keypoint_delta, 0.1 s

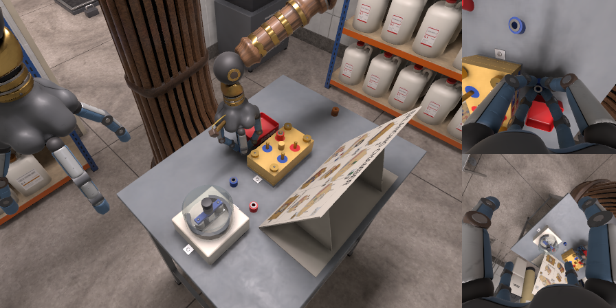R -310 444 339, 0 100 0, 72 0 69, 195, tips 0 -110 179, 109 0 179, 0 109 179, -109 0 179. L 0 773 661, 10 99 -8, -98 8 -18, 17, tips 0 17 178, 19 1 179, 0 -19 178, -17 1 179. Base. Camera 816, -4 78 63, 100 5 0

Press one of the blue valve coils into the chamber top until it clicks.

R500500500t500500500i500500500m500500500r500500500 L504475495512499504478504514t500482490i470499480m501528482r530499481 B500500500
